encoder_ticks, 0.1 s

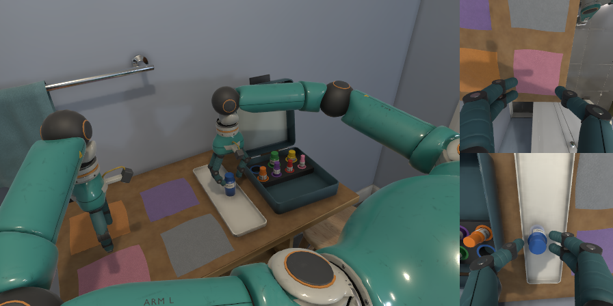R joints 133 31 -76 73 99 -95 -11, 550 58 71, 1 0 -100, 13 99 0, 39, tips 0 -29 146, 12 28 147, -12 28 147. L joints 120 104 -65 101 -73 104 -157, 472 419 140, 0 1 -100, -99 11 0, 59, tips 0 39 145, 12 -38 147, -12 -38 146. Torso joints 267. Camera -40 427 593, 71 -45 -54, -56 -83 -5
3565,2402,1187,2876,3174,969,1924,39,0,-29,146,12,28,147,-12,28,147,3408,3231,1305,3201,1217,3236,259,59,0,39,145,12,-38,147,-12,-38,146,267

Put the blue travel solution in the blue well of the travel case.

3565,2403,1187,2876,3174,968,1924,28,0,-23,146,12,23,147,-12,22,147,3408,3231,1305,3201,1217,3236,259,60,0,39,145,12,-38,147,-12,-38,146,267
